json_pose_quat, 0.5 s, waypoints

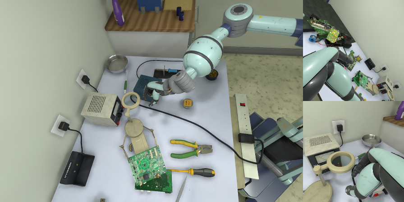R 593 -588 146, 52 2 -86, 1 -100 -2, 13, tips 15 27 124, 15 67 125, 6 44 75, -10 41 66. L 544 55 363, 1 -96 -29, -96 -9 28, 96, tips 15 12 123, 21 -106 124, 4 -106 125, -13 -107 122. Camera 717 -281 734, -20 -44 -87, -81 58 -10
{"right": {"position": [0.593, -0.588, 0.146], "rotation": [0.012, -0.964, 0.000, -0.267], "gripper": 0.013, "thumb": [0.015, 0.027, 0.124], "index": [0.015, 0.067, 0.125], "middle": [0.006, 0.044, 0.075], "ring": [-0.010, 0.041, 0.066]}, "left": {"position": [0.544, 0.055, 0.363], "rotation": [0.479, 0.645, -0.476, 0.358], "gripper": 0.096, "thumb": [0.015, 0.012, 0.123], "index": [0.021, -0.106, 0.124], "middle": [0.004, -0.106, 0.125], "ring": [-0.013, -0.107, 0.122]}}

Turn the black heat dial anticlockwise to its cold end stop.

{"right": {"position": [0.520, -0.593, 0.137], "rotation": [0.084, -0.893, 0.241, -0.371], "gripper": 0.018, "thumb": [0.015, 0.024, 0.124], "index": [0.015, 0.069, 0.125]}}
